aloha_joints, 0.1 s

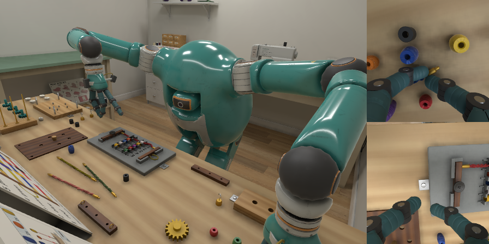R joints 114 88 -71 132 107 -83 -19, 393 -201 94, 1 10 -99, 0 99 10, 57, tips 0 -17 145, 12 103 128, -12 10 147. L joints 120 91 -107 76 -75 72 -100, 548 520 16, 3 7 -100, -29 -95 -7, 43, tips 0 5 142, 12 -7 146, -12 -103 128. Torso joints 356. Base. Camera 851 517 434, -73 -54 -42, -60 80 4
[2.088, 1.587, -1.866, 1.334, -1.301, 1.257, -1.738, 0.34, 0.000, 0.005, 0.142, 0.012, -0.007, 0.146, -0.012, -0.103, 0.128, 1.997, 1.530, -1.233, 2.302, 1.860, -1.446, -0.330, 0.45, 0.000, -0.017, 0.145, 0.012, 0.103, 0.128, -0.012, 0.010, 0.147, 0.356, 0.000, 0.000, 0.000]

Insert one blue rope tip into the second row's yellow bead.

[2.084, 1.582, -1.869, 1.329, -1.299, 1.259, -1.740, 0.34, 0.000, 0.004, 0.141, 0.012, -0.007, 0.148, -0.012, -0.103, 0.128, 1.998, 1.528, -1.233, 2.300, 1.860, -1.447, -0.330, 0.45, 0.000, -0.017, 0.145, 0.012, 0.102, 0.129, -0.012, 0.010, 0.147, 0.355, 0.000, 0.000, 0.000]
